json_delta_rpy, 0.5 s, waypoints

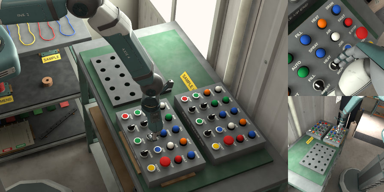R 483 -308 123, 13 59 -80, -18 -78 -60, 79, tips 15 0 125, 21 94 126, 4 94 125. Camera -113 -1072 1276, 41 56 -72, 82 -58 2

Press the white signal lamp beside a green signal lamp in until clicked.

{"arm": {"position": {"x": 1.9, "y": -0.6, "z": -0.2}, "rotation": {"roll": 0.0, "pitch": 0.0, "yaw": -4.3}, "thumb": {"thumb_x": -0.1, "thumb_y": 0.0, "thumb_z": 0.0}, "index": {"index_x": -0.1, "index_y": 0.3, "index_z": -0.1}}}
